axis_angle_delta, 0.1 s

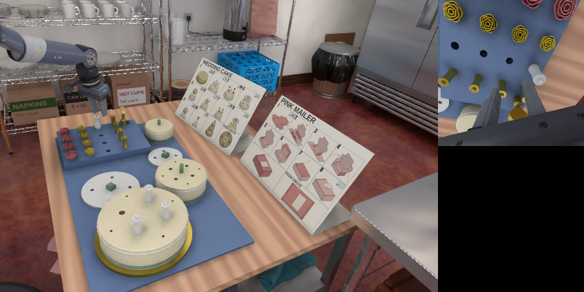R 577 341 916, 15 10 -98, -57 82 0, 35. Base. Camera 410 -829 1502, 44 72 -53, 88 -47 9

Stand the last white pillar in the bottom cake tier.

position: -0.4 4.5 -1.1; rotation: 0.20 -0.01 0.98 3.0
base: 0.0 0.0 0.0
